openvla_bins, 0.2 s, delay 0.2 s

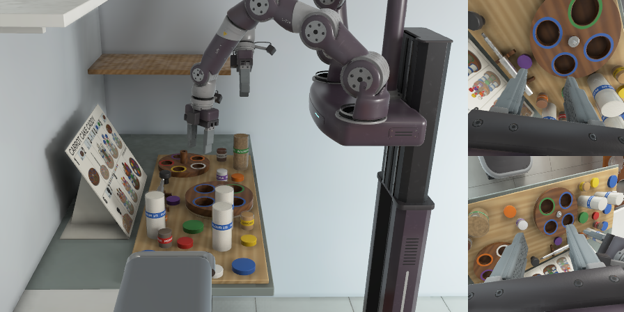R 34 -209 1793, 0 100 -9, 3 -9 -100, 56. L -103 -30 1671, -8 93 37, 77 30 -57, 52. Base. Camera 798, 1 -93 -37

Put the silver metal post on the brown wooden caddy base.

119 142 97 107 128 129 152 100 153 129 134 87 116 142 128 128 128
